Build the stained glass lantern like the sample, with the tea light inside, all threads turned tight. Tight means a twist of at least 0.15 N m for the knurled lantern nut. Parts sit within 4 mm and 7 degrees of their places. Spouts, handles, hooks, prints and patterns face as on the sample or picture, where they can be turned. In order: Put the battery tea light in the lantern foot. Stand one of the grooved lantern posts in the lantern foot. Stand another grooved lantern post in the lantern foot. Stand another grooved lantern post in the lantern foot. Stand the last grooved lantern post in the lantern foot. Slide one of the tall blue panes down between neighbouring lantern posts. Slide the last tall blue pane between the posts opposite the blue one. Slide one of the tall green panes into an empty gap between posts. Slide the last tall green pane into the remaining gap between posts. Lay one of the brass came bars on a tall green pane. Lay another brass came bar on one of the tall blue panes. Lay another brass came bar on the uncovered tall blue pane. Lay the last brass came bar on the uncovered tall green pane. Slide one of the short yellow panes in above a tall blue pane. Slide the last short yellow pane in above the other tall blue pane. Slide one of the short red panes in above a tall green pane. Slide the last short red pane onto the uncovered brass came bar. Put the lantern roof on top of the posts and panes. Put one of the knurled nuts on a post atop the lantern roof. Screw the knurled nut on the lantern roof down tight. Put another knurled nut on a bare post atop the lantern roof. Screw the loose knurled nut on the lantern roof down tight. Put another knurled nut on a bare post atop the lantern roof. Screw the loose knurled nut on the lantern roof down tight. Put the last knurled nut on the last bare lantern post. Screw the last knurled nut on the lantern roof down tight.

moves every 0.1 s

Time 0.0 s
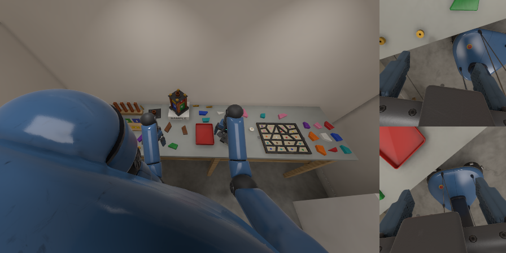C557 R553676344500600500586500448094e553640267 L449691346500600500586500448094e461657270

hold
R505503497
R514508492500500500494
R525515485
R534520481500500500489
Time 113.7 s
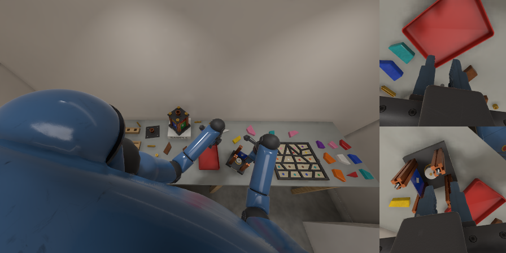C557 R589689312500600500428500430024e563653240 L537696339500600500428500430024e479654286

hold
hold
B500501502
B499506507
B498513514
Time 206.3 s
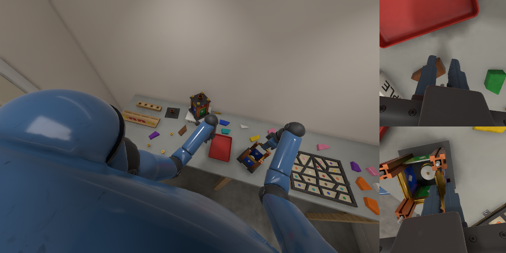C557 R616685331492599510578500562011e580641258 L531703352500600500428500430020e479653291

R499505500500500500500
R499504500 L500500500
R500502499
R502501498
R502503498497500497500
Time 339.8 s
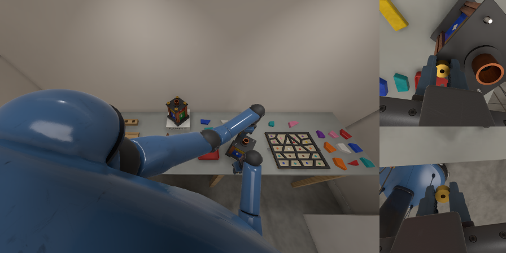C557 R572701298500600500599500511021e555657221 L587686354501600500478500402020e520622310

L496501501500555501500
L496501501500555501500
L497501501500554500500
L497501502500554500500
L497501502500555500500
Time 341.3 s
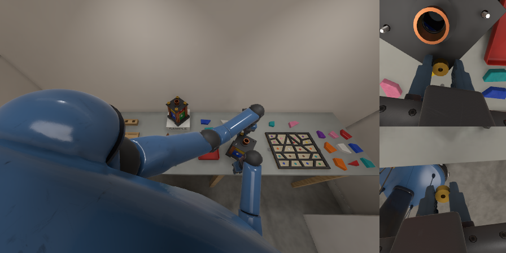C557 R572701298500600500599500511021e555657221 L586686354500600500400500505031e520622309

L500499499500445500500
L500500499500445500500
L500500500500445500500
L500500500500445500500
L500499500500446500500
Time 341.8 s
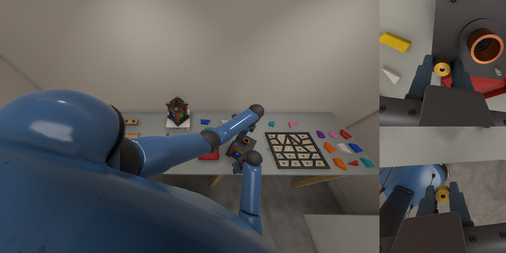C557 R572701298500600500599500511021e555657221 L586686354500600500446500416031e520622309

L500499500500446501500
L500499500500445501500
L500500500500445500500
L500500499500446500500
L499500500500445500500
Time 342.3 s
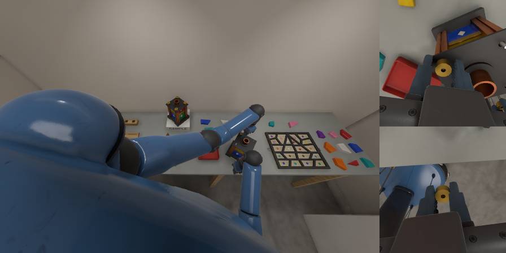C557 R572701298500600500599500511021e555657221 L587686354500600500546500411031e520622309

L500500500500445500500
L500500500500445500500
L500499500500445500500
L500499500500446500500
L500500499500446500500
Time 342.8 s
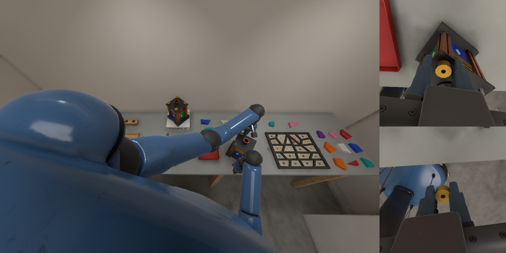C557 R572701298500600500599500511021e555657221 L587686354500600500600500495031e520622310

L500500499500445500500
L499500500500445500500
L499499500500445500500
L500499500500445500500
L500500500500446500500
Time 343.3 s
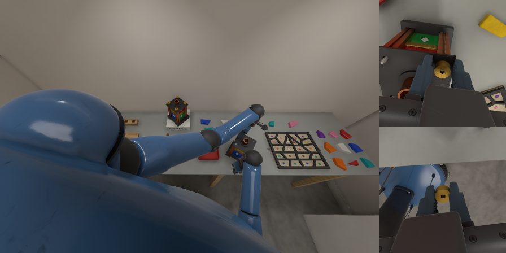C557 R572701298500600500599500511021e555657221 L586686354500600500554500584031e520622309

L500500500500446500500
L500500500500449500469
L500499500500465500500
L500499499500484500500
L500500499500495500500
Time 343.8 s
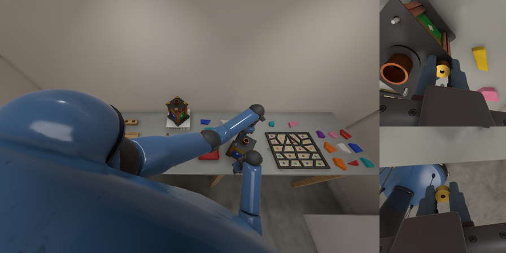C557 R572701298500600500599500511021e555657221 L586686354500600500493500600020e520622310

hold
hold
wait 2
L500500501501522500500
L500500501501543500500
L500500501500550500500
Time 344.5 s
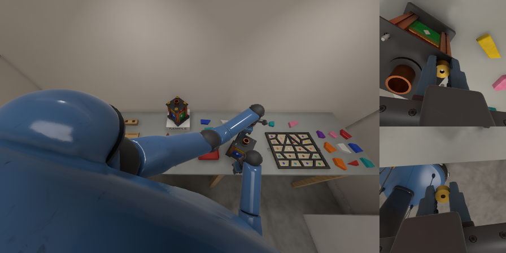C557 R572701298500600500599500511021e555657221 L586686354500600500534500594020e520622309

L500500500500551500500
L500500500500551500500
L499500500500551500500
L499500499500551500500
L499500499500551500500
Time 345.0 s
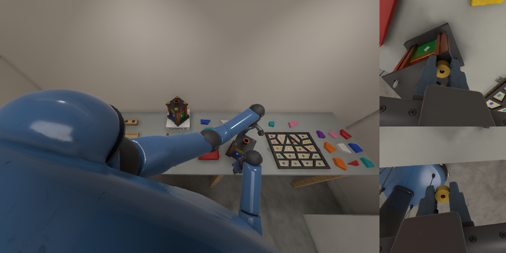C557 R572701298500600500599500511021e555657221 L586686354500600500597500525020e520622309

L499500499500551500500
L498500499500551500500
L498500499500551500500
L498500499500551500500
L498500499500551500500
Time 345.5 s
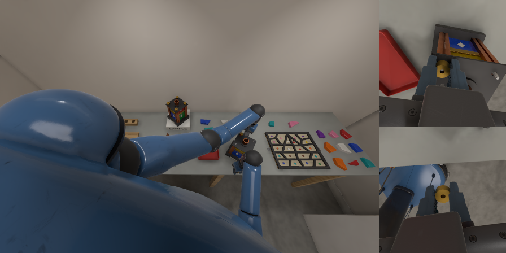C557 R572701298500600500599500511021e554657221 L587686354500600500575500434020e520622309

L497500499499551500500
L497501499499551500500
L497501500500551500500
L497501500500551500500
L496501500500550500500
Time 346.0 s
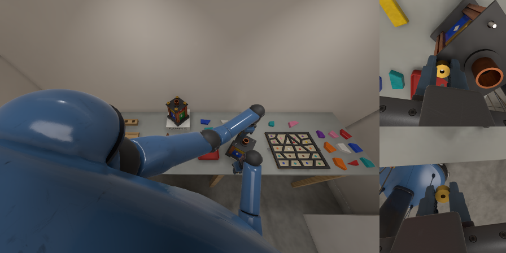C557 R572701298500600500599500511021e554657221 L587686354500600500487500401020e520622310

L496501500500550500500
L496501501500551501500
L497501501500551501500
L497501501500551500500
L497501502500552500500
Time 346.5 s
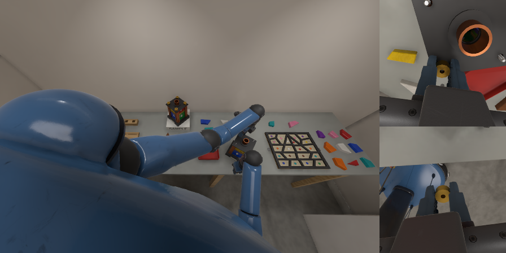C557 R572701298500600500599500511021e555657221 L587686354500600499412500453020e520622310

L497501502501549500500
L497501502501531500500
L498501500500512501500
hold
hold
L498501499500501500510
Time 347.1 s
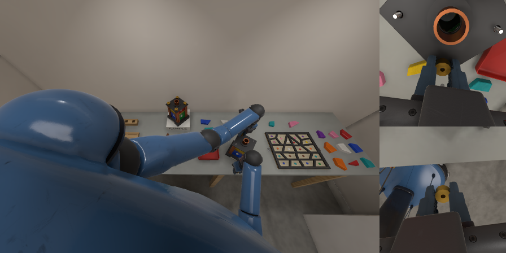C557 R572701298500600500599500511021e555657221 L587686354500600500401500489021e520622310

hold
hold
hold
hold
L500499500
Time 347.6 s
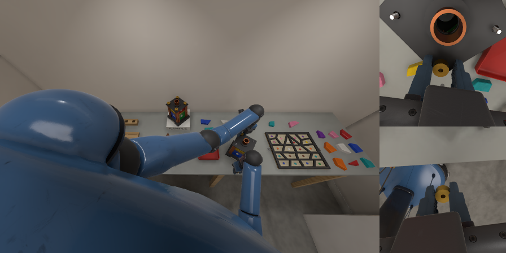C557 R572701298500600500599500511021e555657221 L586687354500600500401500489031e520622309

hold
hold
hold
hold
R508496503500496500500 L499488500
R517491507500491500500 L497476500500499500500
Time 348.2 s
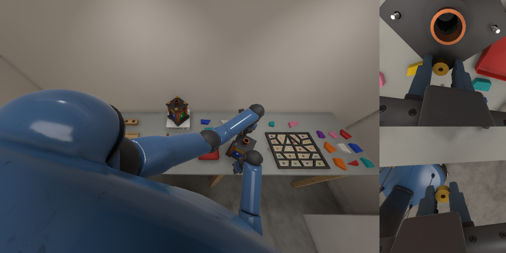C557 R573701299500600500599500514021e555657222 L586684354500600500401500489031e520623309

R526487512500487500500 L487471502500496500500
R533485516500484500500 L474472503500492501500
R536483518500482499500 L464484505500488501500
R536482518500482499500 L459499506500484500500
R535481520500482499500 L459513505499482500500
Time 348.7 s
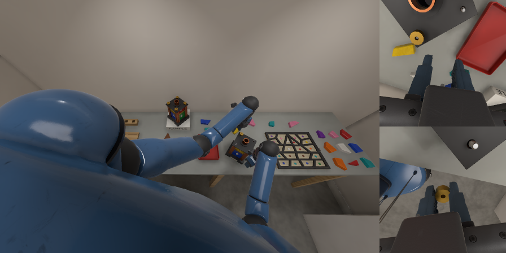C557 R591692307499600500590500543021e562654235 L572674356500600500404500472031e510632308

R533480522500482500500 L463522504499482500503
R529479525500482500500 L466528504500482501500
R524478529500482499500 L469531504500481501504
R517478533500482499500 L470532503500482500500
R510479537500482500500 L470532503500482500500
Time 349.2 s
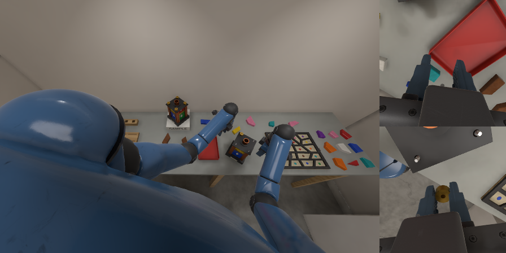C557 R606681322500600500570501571021e572646253 L553689358500600500420500440035e496643304

R500484540500482500500 L470532504500482500500
R493490539501483500500 L470532504500482500500
R491494532501486499500 L470531503500482500503
R492497523501490499500 L471529503501483500500
R496498512500495500500 L476524502501486501500
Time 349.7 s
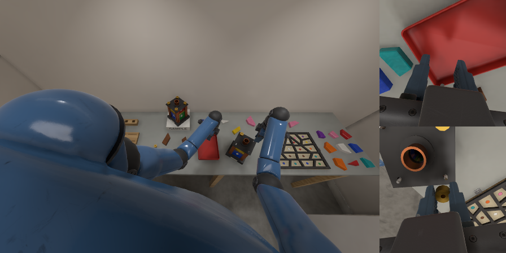C557 R604676341500600500547500588021e575636268 L537707360501600500445500416038e486649299

R499499503 L483517501500490501500
L492509501500495500500
hold
hold
hold
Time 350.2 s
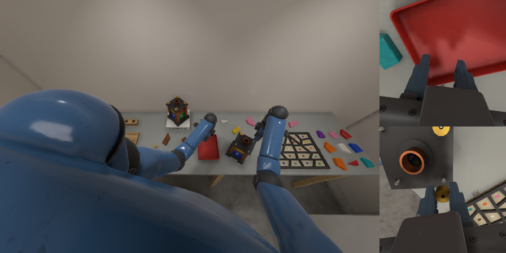C557 R603676342500600499546500589021e575635269 L532712361500600500453500412038e483650298

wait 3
R499499499
hold
L500499500
R500500500
hold
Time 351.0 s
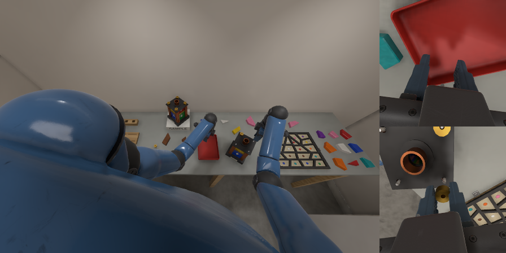C557 R603676341500600499546501589021e575635269 L532712361500600500453500412038e483650298

R500502500501499500500
R501507500
R502511500
R502512500500499500500
R501511500
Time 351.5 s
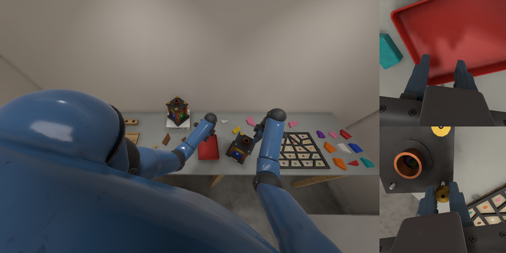C557 R604681342500600500545500589021e575636268 L532712361500600500453500412038e483650298

R500508500
R499506500
R499506500
R500507500
R500506500
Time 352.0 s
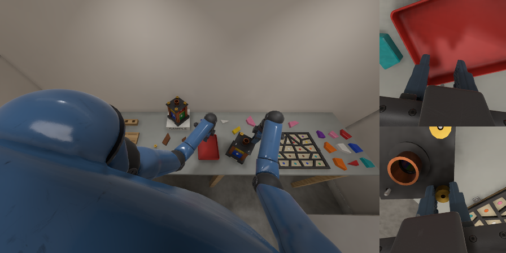C557 R604685342500600500545500589021e575636268 L532712361500600500453500412038e483650298

R500504499
R500502500
hold
hold
R500502500501522500500
R500502500501545500500
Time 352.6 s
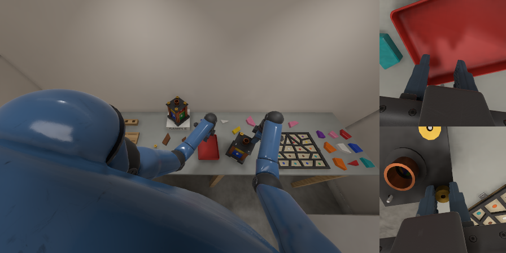C557 R604685342500600500564500577021e575636268 L532712361500600500453500412038e483650298

R500502500500552500500
R500503500500553500500
R500503500500553500500
R500503500500553500500
R500503500500553500500
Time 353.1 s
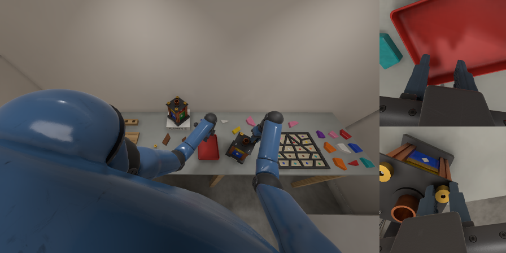C557 R604685342500600500599500488021e575636268 L532712361500600500453500412038e483650298

R500503500500553500500
R500503500500553500500
R500503500500553500500
R500503500500553500500
R500503500500553500500
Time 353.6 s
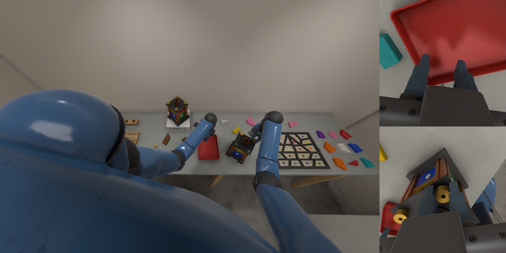C557 R604685342500600500543500410021e575636269 L532712361500600500453500412038e483650298

R500503500500553500500
R500503500500553500500
R500503500500553500500
R500503500500553500500
R500503500500553500500
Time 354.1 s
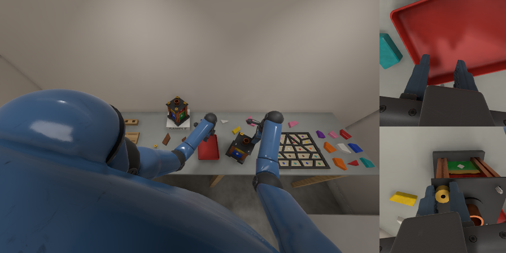C557 R604685342500600500447500415021e575636269 L532712361500600500453500412038e483650298

R500503500500553500500
R500503500500553500500
R500503500500553500500
R500503500500553500500
R500503500500550500510
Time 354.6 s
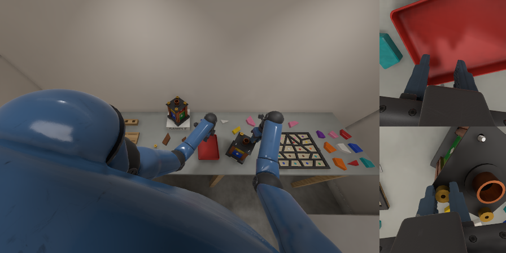C557 R604685342500600500400500498021e575636268 L532712361500600500453500412038e483650298

R500503500500531500500
R500503500500507500500
R500502501500478500500
R500499500500456500500
R499499499500447500500
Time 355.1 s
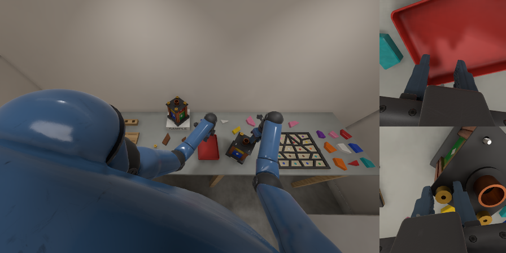C557 R604686342500600499404500471031e575636268 L532712361500600500453500412038e483650298

R499499499500445500500
R500499500500445500500
R501500500500445500500
R500500500500446500500
R500500500500446500500
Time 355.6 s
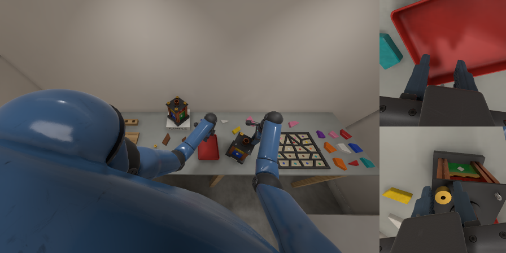C557 R604686342500600500477500403031e575636268 L532712361500600500453500412038e483650298

R500500500500445500500
R500500500500445500500
R500499500500446500500
R500499500500446500500
R500500499500445500500
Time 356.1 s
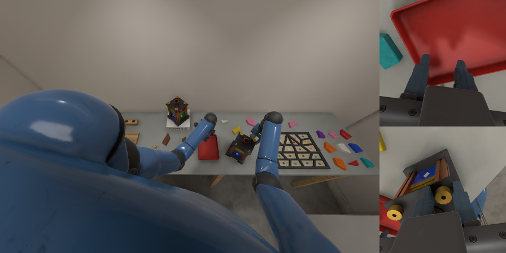C557 R604686342501600500573500431031e575636268 L532712361500600500453500412038e483650298

R500500499500445500500
R500500500500445500500
R500500500500445500500
R500500500500446500500
R499499500500446500500
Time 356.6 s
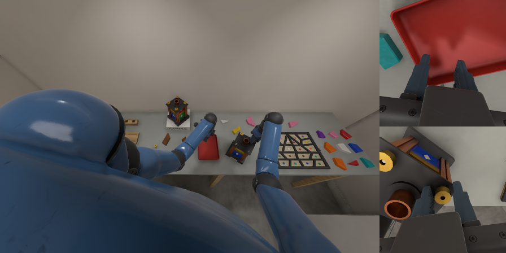C557 R604686342500600501596500528031e575636267 L532712361500600500453500412038e483650298

R499499500500445500500
R500500500500445500500
R500500500500445500500
R500499500500445499500
R500499500500445499500
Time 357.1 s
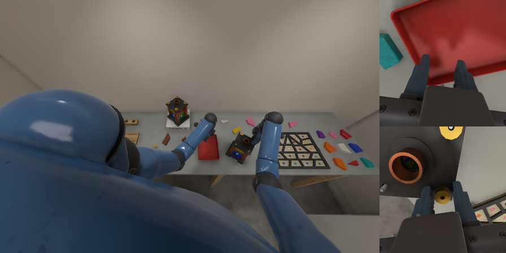C557 R604686342500600500523500597031e575636268 L532712361500600500453500412038e483650298

R500500499500446500500
R500500499500446500500
R500500500500449500469
R499500500500465500500
R499500500500484500500
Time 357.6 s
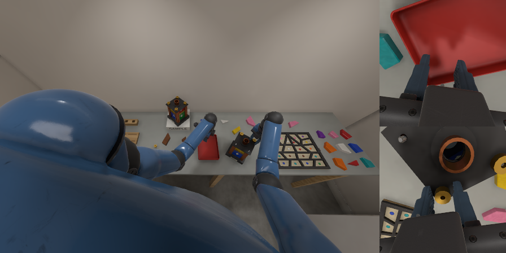C557 R604686342500600500443500582031e575636268 L532712361500600500453500412038e483650298

R500500500500495500500
R500499500
hold
R500499500
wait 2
R500499500500523500500
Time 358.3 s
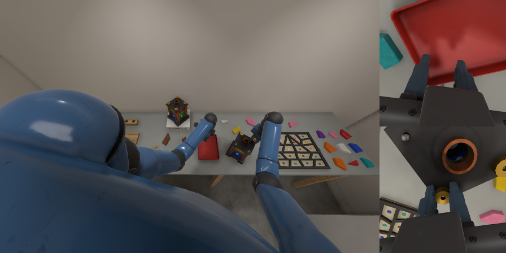C557 R604686342500600500442500581021e575636268 L532712361500600500453500412038e483650298

R500499500500546500500
R500499500500554500500
R500499500500555500500
R500499500500555500500
R500499500500555500500
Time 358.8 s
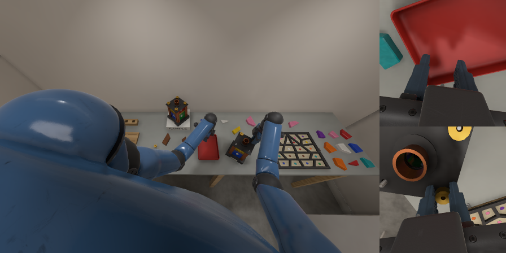C557 R604686342500600500534500594021e575636268 L532712361500600500453500412038e483650298

R500499500500555500500
R500499500500554500500
R500499500500554500500
R500499500500555500500
R500499500500555500500
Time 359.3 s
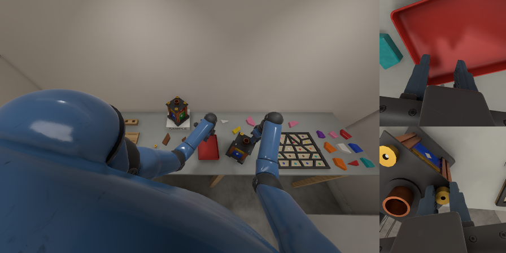C557 R604686342500600500598500517021e575636268 L532712361500600500453500412038e483650298

R500499500500555500500
R500499500500555500500
R500499500500555500500
R500499500500555500500
R500499500500554500500
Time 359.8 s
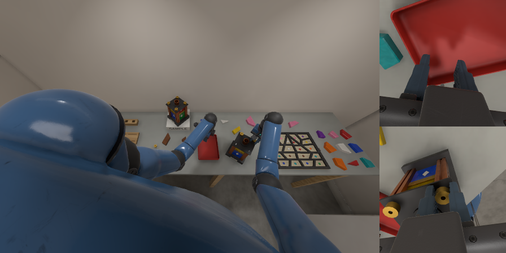C557 R604686342500600500564500423021e575636268 L532712361500600500453500412038e483650298

R500499500500555500500
R500499500500555500500
R500499500500555500500
R500499500500555500500
R500499500500555500500
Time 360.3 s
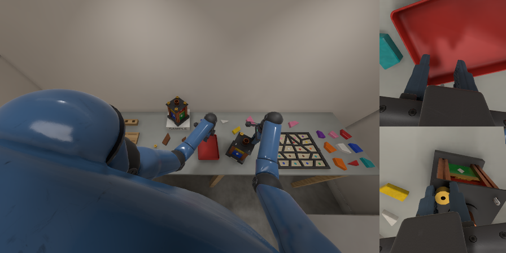C557 R604686342500600500466500406021e575636268 L532712361500600500453500412038e483650298

R500499500500554500500
R500499500500554500500
R500499500500555500500
R500499500500555500500
R500499500500551500510
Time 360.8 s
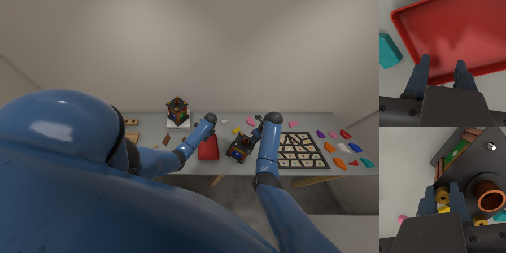C557 R604686342500600500402500482021e575636268 L532712361500600500453500412038e483650298

R500499500500531500500
R500499500500507500500
R500499500500478500500
R500499500500456500500
R499500500500447500500
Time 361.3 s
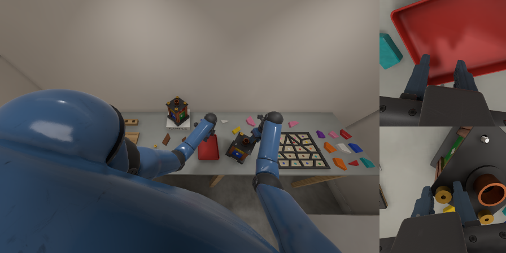C557 R604686342500600500403500476031e575636268 L532712361500600500453500412038e483650298

R499500500500445500500
R500500499500445500500
R500500499499445500500
R500500499499446500500
R500500500500446500500
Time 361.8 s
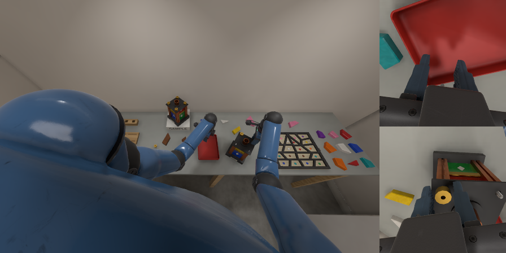C557 R604686342501600499473500404031e575636268 L532712361500600500453500412038e483650298

R500500500500445500500
R500500500500445500500
R500500500500445500500
R500499500500445500500
R500499500500446500500
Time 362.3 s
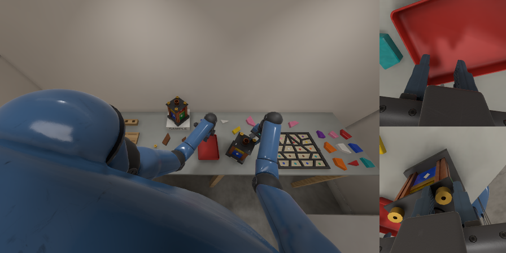C557 R604686342501600500570500428031e574636268 L532712361500600500453500412038e483650298

R500500499499446500500
R500500499499445500500
R500499500500445500500
R500499500500445500500
R499500500500445500500
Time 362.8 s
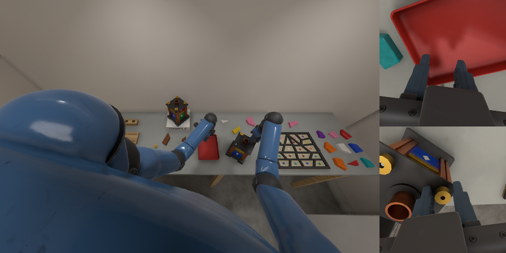C557 R604686342500600500597500524031e575636268 L532712361500600500453500412038e483650298

R499500500500446500500
R500500500500446500500
R500500500500445500500
R500499500500445500500
R500499500500446500500
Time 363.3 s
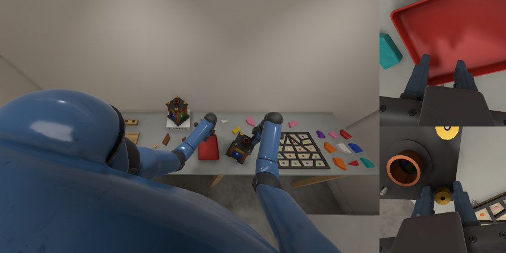C557 R604686342500600500528500596031e575636268 L532712361500600500453500412038e483650298

R500500499500445500500
R500500499500445500500
R500500500500449500469
R500499500500466500500
R500499500500484500500
